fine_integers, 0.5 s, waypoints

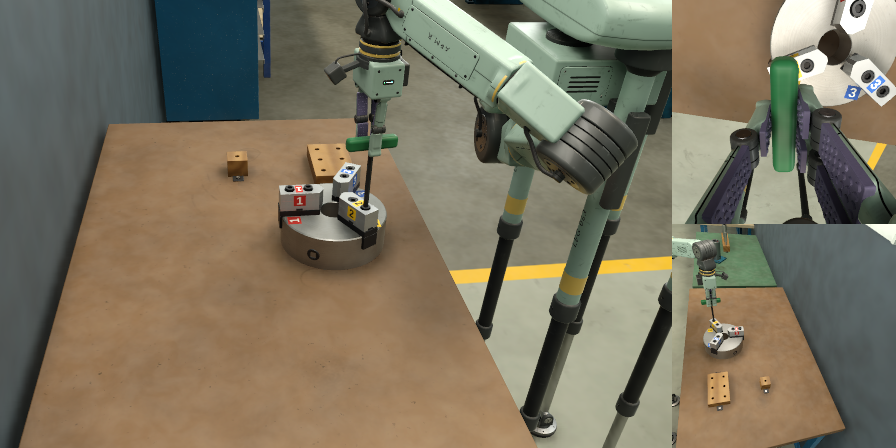R 504 71 1063, 0 0 -100, 17 -99 0, 17. Base. Camera 745 1013 1544, -16 -82 -55, -99 16 5
50367,7115,106345,-31288,-2671,51,1700,0,0,0

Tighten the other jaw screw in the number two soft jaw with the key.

50447,7343,106228,-27322,15409,-43,4,-11,-6,0
